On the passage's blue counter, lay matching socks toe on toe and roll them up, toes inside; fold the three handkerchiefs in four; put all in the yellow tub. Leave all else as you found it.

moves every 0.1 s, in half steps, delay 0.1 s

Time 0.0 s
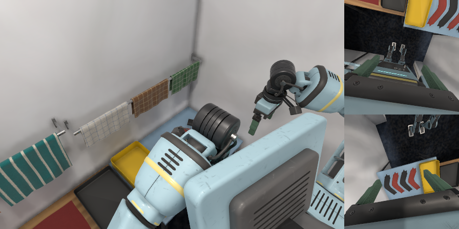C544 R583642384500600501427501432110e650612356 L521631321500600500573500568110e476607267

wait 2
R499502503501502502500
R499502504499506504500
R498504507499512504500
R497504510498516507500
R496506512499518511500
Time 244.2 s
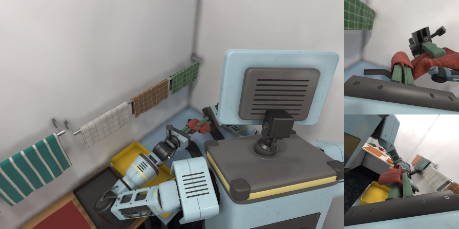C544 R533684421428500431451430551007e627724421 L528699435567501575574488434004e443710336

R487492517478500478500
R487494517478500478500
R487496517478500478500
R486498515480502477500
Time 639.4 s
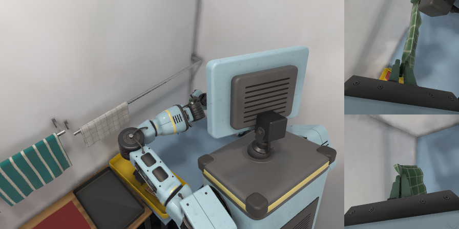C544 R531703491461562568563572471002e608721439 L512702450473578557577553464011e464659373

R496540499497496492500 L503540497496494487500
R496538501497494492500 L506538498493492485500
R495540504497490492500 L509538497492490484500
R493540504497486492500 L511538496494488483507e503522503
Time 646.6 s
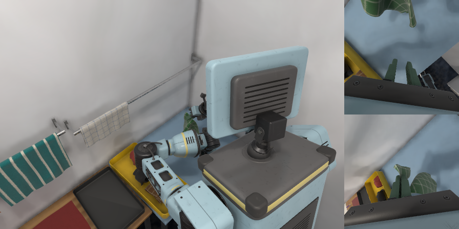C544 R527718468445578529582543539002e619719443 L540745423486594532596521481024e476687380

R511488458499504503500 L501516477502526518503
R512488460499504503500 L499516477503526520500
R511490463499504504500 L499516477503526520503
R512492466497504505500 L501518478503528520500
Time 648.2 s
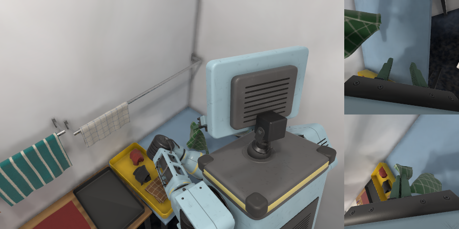C544 R534715447441575530580550533002e623726438 L543761408472577558534564431045e490685388

hold
R500500500
hold
hold
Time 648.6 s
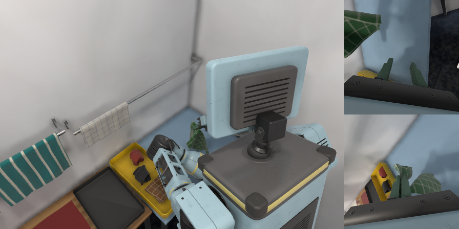C544 R534715447441575530580550533002e623726438 L543761408472577558534564431045e490685388

hold
hold
hold
hold
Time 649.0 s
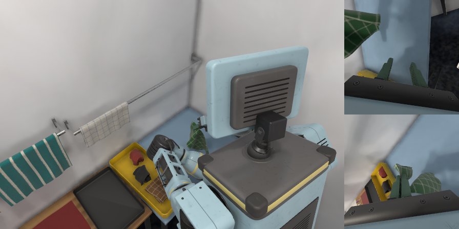C544 R534715447441575530580550533002e623726438 L543761408472577558534564431045e490686388

hold
hold
hold
hold
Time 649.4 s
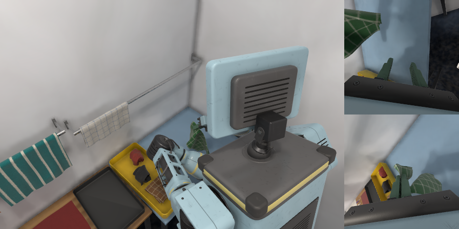C544 R534715447441575530580550533002e623726438 L543761408472577558534564431045e490685388

hold
hold
hold
hold
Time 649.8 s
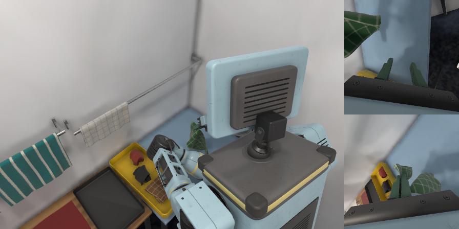C544 R534715447441575530580550533002e623726438 L543761408472577558534564431045e490685388

hold
hold
hold
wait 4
R497512505e503510490
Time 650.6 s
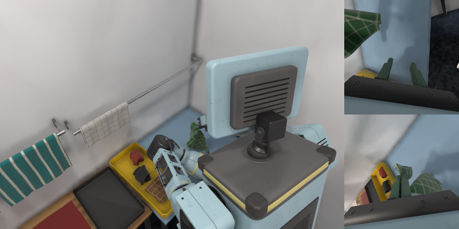C544 R534715447441575530580550533002e623726438 L543761408472577558534564431045e490685388

R492526509
R491530511
R491530511
R492528513
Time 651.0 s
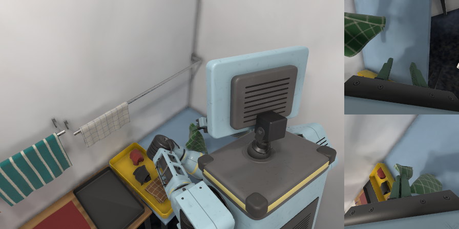C544 R532720449441575530580550533002e624728436 L543761408472577558534564431045e490685388

R492530515
R492530515
R491530516
R491528516499500503500
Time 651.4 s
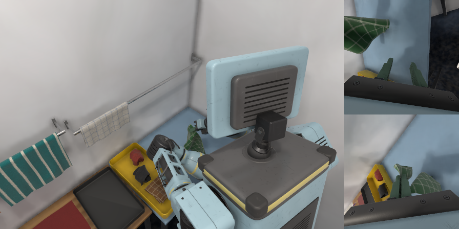C544 R531727452441575530580550533002e626729435 L543761408472577558534564431045e490685388

R489528517499498503500
R488528521499496503500
R488528521
R489528523496498501500
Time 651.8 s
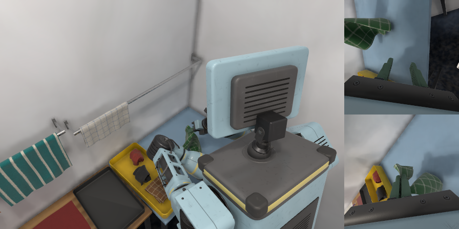C544 R528732456440575529579551533002e628730434 L543761408472577558534564431045e490685388

R487528523496498501500
R486526526499496503500
R486528526499496503500e494504496
R486528528
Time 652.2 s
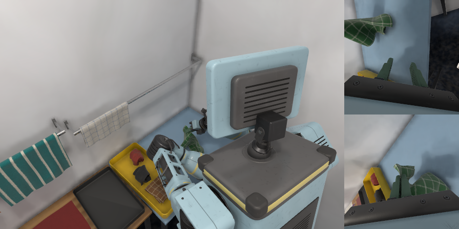C544 R525739462438574526578552534002e628730434 L543761408472577558534564431045e490685388

R486528526498498501500
R486526528498498501500
R488528527498496501500
R488528527499496503500
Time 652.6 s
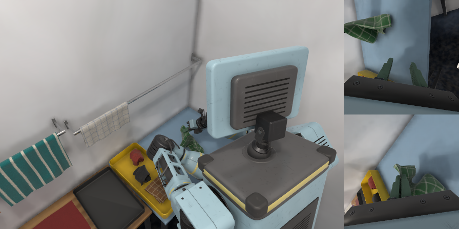C544 R522745468438574524577553535002e626730434 L543761408472577558534564431045e490685388

R488528527499498503500
R487526525496498501500
R487526523
R487526523499496503500
